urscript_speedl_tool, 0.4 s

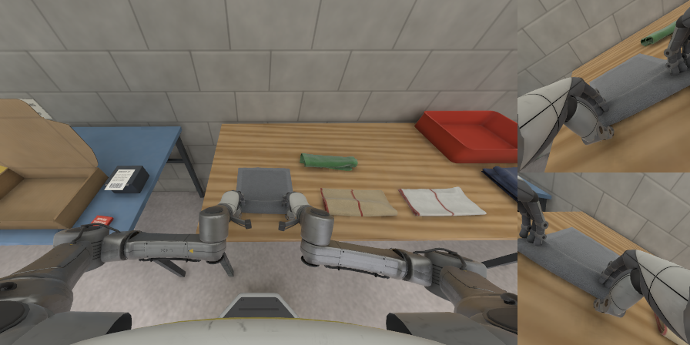R 110 615 339, -14 97 17, -1 -18 98, 32, tips 15 27 134, 25 75 135, 7 75 135, -11 75 132. L -73 616 346, 15 97 18, -1 18 -98, 32, tips 15 -26 134, 24 -74 135, 6 -74 135, -11 -75 131. Base. Head 0 49. Camera 644, 0 75 66, 100 0 0

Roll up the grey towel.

speedl(in_tool([-0.003, -0.003, 0.018, 0.00, 0.00, 0.00]), a=5) # right
rq_move(177) # right
set_thumb([0.000, 0.000, 0.000]) # right
set_index([0.000, 0.000, 0.000]) # right
set_middle([0.000, 0.000, 0.000]) # right
set_ring([0.000, 0.000, 0.000]) # right
speedl(in_tool([-0.002, 0.006, 0.018, 0.00, 0.00, 0.00]), a=5) # left
rq_move(177) # left
set_thumb([0.000, 0.000, 0.000]) # left
set_index([0.000, 0.000, 0.000]) # left
set_middle([0.000, 0.000, 0.000]) # left
set_ring([0.000, 0.000, 0.000]) # left
set_base([0.000, 0.000, 0.000])
set_head([0.00, 0.00])
